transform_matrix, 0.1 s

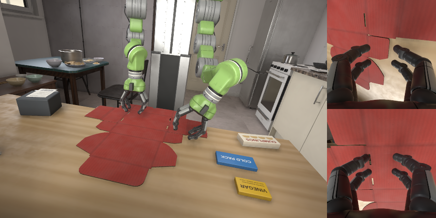R 435 -70 780, 0 -1 -100, 0 100 -1, 46, tips 18 -31 147, 18 31 147, -18 31 147, -18 -31 147. L 574 176 795, 0 -45 -89, -1 89 -45, 46, tips 18 31 147, 18 -31 147, -18 -31 147, -18 31 147. Base. Camera 1121 181 1103, -91 -15 -40, -20 98 9
right matrix: -1.000 -0.005 0.002 0.435 -0.005 1.000 -0.009 -0.070 -0.002 -0.009 -1.000 0.780; gripper: 0.046; thumb: 0.018 -0.031 0.147; index: 0.018 0.031 0.147; middle: -0.018 0.031 0.147; ring: -0.018 -0.031 0.147
left matrix: -1.000 -0.010 0.002 0.574 -0.009 0.892 -0.453 0.176 0.003 -0.453 -0.892 0.795; gripper: 0.046; thumb: 0.018 0.031 0.147; index: 0.018 -0.031 0.147; middle: -0.018 -0.031 0.147; ring: -0.018 0.031 0.147
base: 0.000 0.000 0.000

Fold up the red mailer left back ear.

right matrix: -1.000 -0.005 0.000 0.436 -0.005 1.000 -0.004 -0.069 0.000 -0.004 -1.000 0.778
left matrix: -1.000 -0.010 0.001 0.575 -0.009 0.892 -0.452 0.176 0.003 -0.452 -0.892 0.794
